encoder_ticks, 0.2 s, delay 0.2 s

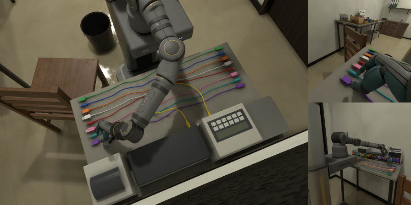R joints -12 99 -83 66 47 71 140, 447 -349 44, 16 -57 -80, -98 -18 -7, 11, tips 12 23 104, 13 55 105, 5 37 62. Torso joints 575. Base. Camera 732 -175 974, -34 9 -94, 37 93 -5
1915,3170,1109,2800,2585,2858,3645,11,12,23,104,13,55,105,5,37,62,575,0,0,2048

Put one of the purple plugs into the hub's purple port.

1987,3202,1119,2699,2584,2851,3680,10,12,23,104,12,55,105,5,36,61,575,0,0,2048
